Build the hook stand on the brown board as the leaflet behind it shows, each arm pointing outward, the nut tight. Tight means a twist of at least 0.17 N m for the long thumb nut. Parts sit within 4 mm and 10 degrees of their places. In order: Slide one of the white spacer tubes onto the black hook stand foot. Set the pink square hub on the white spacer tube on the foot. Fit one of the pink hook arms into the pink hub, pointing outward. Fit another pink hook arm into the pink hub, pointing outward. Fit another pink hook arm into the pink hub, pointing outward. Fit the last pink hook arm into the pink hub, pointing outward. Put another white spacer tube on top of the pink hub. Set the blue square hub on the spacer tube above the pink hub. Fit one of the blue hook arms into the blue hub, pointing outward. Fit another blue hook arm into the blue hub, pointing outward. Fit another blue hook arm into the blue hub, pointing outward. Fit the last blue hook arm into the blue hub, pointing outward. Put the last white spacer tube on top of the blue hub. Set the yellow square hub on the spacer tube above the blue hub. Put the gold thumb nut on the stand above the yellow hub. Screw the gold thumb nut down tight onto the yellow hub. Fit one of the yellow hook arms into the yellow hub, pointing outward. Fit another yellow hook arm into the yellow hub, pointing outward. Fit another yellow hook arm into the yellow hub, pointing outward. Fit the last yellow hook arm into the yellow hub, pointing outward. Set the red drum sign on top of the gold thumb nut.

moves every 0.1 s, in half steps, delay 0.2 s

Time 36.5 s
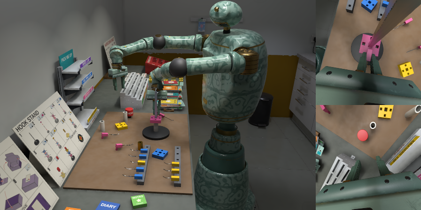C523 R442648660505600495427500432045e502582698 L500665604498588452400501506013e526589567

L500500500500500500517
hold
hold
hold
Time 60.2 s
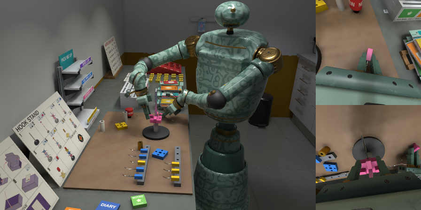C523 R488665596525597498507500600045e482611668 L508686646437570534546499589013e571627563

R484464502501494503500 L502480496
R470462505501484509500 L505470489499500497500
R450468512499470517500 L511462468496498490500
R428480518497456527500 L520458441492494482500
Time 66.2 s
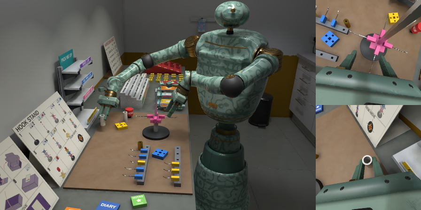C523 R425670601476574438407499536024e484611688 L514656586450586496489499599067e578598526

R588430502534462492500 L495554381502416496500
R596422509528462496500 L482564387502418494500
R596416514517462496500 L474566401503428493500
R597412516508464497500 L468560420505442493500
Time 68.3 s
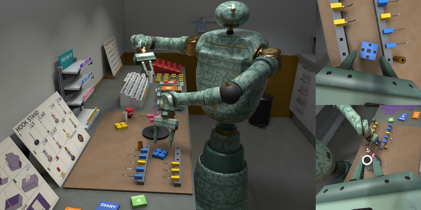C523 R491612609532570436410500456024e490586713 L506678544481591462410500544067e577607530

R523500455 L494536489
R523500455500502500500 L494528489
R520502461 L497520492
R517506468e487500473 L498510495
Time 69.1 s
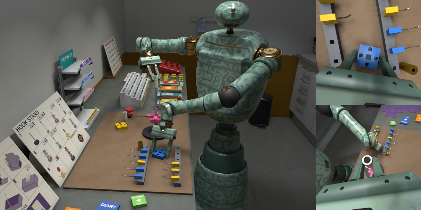C523 R498613594531571436410500456024e483588699 L503688540482591464410499544067e577613534

R499520502
R500516500
R502512501
R502508501
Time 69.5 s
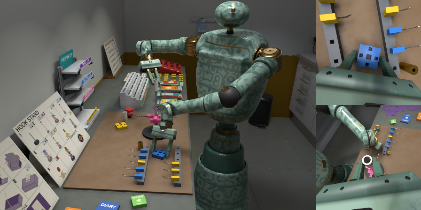C523 R498618593531570436410500456024e483590700 L504689540482591464410499544067e577613534

hold
hold
hold
R500510500
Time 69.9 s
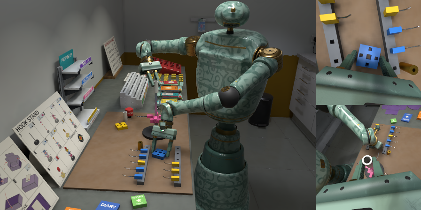C523 R499620593531571436410500456024e483591700 L504689540482591464410499544067e577613534

R500526500
R502544501
R501558503
R499566502
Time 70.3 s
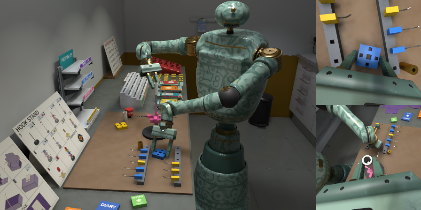C523 R499624593531570436410500456024e483592700 L504689540482591464410499544067e577613534

R500570500
R502572501
R500570500
R500566500
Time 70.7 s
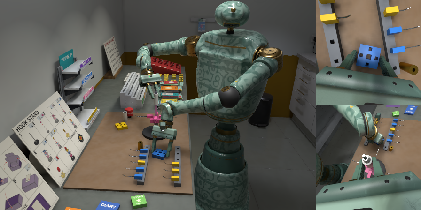C523 R499639593531571436410500456024e484596700 L504689540482591464410499544067e577613534

R502560501
R499548502
R502534501
R502518501
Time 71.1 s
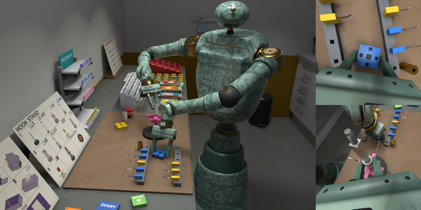C523 R499653594531571436410500456024e485602700 L504689540482591464410499544067e577613534

R500510500
hold
hold
hold
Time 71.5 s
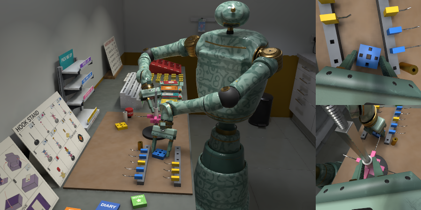C523 R498657594531571436410500456024e485604699 L504688540482591464410499544067e577613534

R502500501500500500521 L500500500500500500460
L500498500500500500460
L500498500500500500490
L500498500500500500490
R499496502 L501496503500500500490
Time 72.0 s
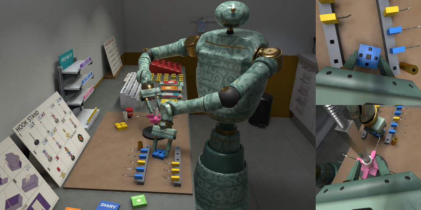C523 R499657594531571436410500456045e485604699 L504688540482591464410499544057e577613534

R497492507 L502494501
R494484515 L500486500
R489474521 L500476500
R477466529503500503500 L501466503
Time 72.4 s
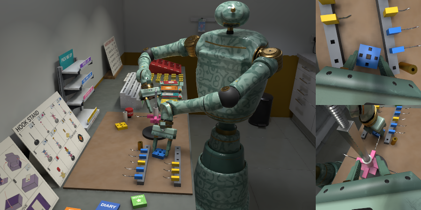C523 R498656595531571436410500456045e486603700 L504688540482591464410500544057e577612534

R460460535508500506500 L505456504502502501500
R440458525513502505500 L514446514504510500500
R420458506517502507500 L521436528506522496500
R407464479517502507500 L531426545508534492500
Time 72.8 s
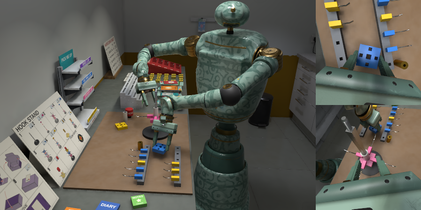C523 R491648601529574439410499457045e487598705 L504679541481592465411499546057e578609531

R400470450513504505500e466490421 L537416563508546492500
R403480425 L536408575508552492500
R410492409499504502500 L532404580506552492500
R423506408493504497500 L523398585502552494500
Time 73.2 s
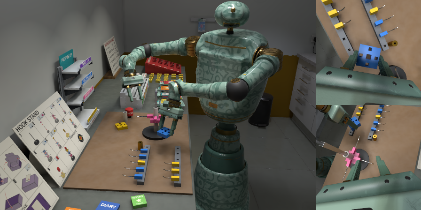C523 R470641594525581446409500459045e482595695 L511662552475594476428499569057e582601523

R437516418485504494500 L515398589501552498500
R452520437481506494500 L510398591499554502500
R471522460483506495500 L503400597498554506500
R485516479488504497500 L500410595496552509500
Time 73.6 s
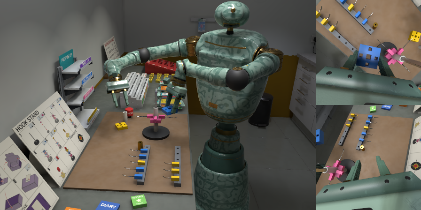C523 R455643576527576440408501460045e478598672 L516641570470595488460499592057e581588522

L496424587497548512500
R499502497 L497444570500538511500
L497464549501528509500
L497480529500516506500
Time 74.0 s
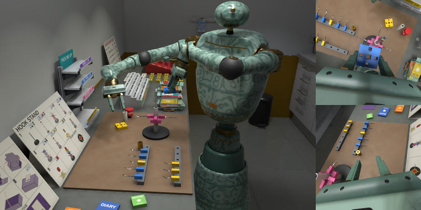C523 R452645572527571435407501462045e479602667 L516622590461592498496500600057e575579527

L499492513501506503500
hold
hold
hold
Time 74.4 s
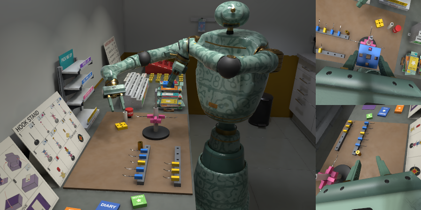C523 R451645572527571435407500462045e479602667 L515619595457590503507500600057e573578530

hold
L494500500
L482500501
L469500502
L459500505500500500500
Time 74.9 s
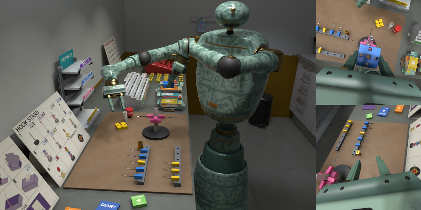C523 R452645572527571435407500462045e479602667 L515619595457590503506500600057e573578530

L453500504
L453502504502498501500
L462504504
L471506503500500500500
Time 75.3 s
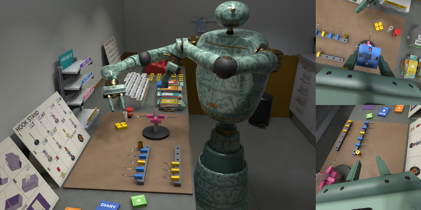C523 R452645572527571435407500462045e479602667 L506619595458591503506499600057e570580534

L484510502
L493516501
L500520500
L502522501
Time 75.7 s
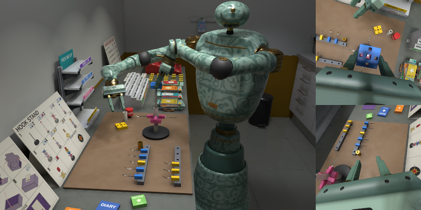C523 R451645572527571435407500462045e479602667 L499621596458591504506499600057e567582538

L502520501
L502516501
L500512500
L502508501
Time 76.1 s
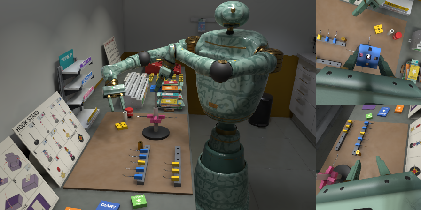C523 R452645572527571435407500462045e479602667 L499626596458591504506499600057e567585538

L502502501
hold
hold
L502510501
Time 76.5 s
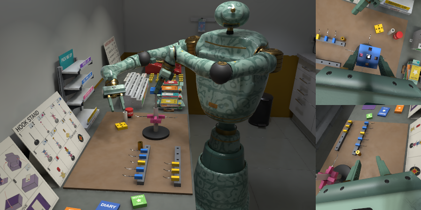C523 R452645572527571435407500462045e479602667 L499628596458591504506499600057e567587538

L502526501
L500544500
L500558500
L502564501
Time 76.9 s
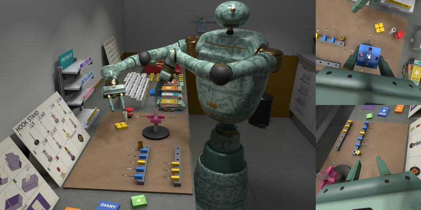C523 R452645572527571435407500462045e479602667 L499632596458591504506499600057e568588538

L502562501
L502548501
L500532500
L502520501
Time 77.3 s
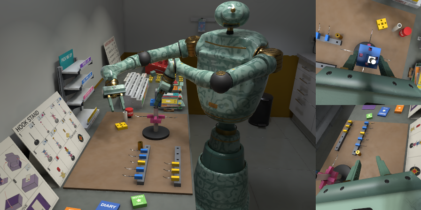C523 R452645572527571435407500462045e479602667 L499645596458591504506499600057e568597538

L502510501
hold
L500500500
hold
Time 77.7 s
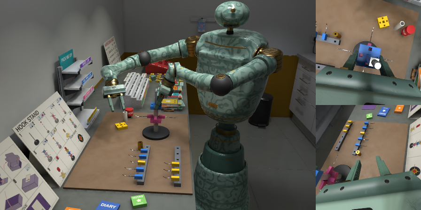C523 R452645572527571435407500462045e479602667 L499649596458591504506499600057e569600539

hold
L502500501500500500510
hold
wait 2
L503496499
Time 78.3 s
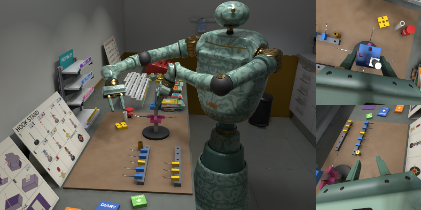C523 R452645572527571435407500462045e479602667 L499649596458591504506499600067e569601539

L504490500
L509478499
L515466500
L525460493501498498500
L533462483500496496500
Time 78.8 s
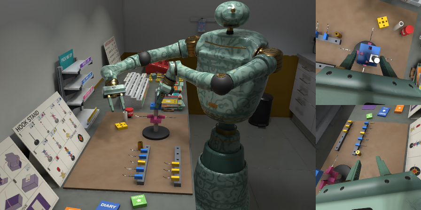C523 R452645572527571435407500462045e479602667 L500646596458591504506499600067e569599538

L545472464499492491500
L560486445501486487500
L575502423501480483500e549484440
L586516406500476478500e562492433
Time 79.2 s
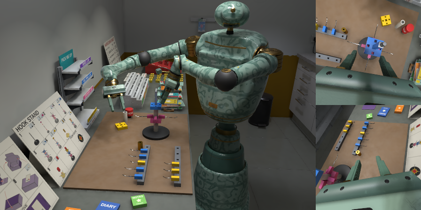C523 R451645572527571435407500462045e479602667 L508639590462592502501498600067e572593532

L591524399502474475500
L594528398504472474500
L594528398504472474500
L594530398504474476500
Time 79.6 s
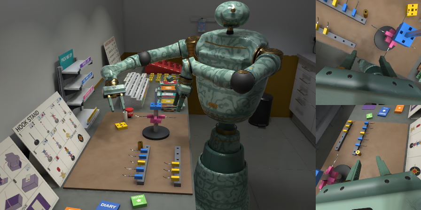C523 R452645572527571435407500462045e479602667 L526643570477597498483498599067e585590518

L594532398505474476500
L595532401508474475500
L594534403510474476500
L592536402509474478500
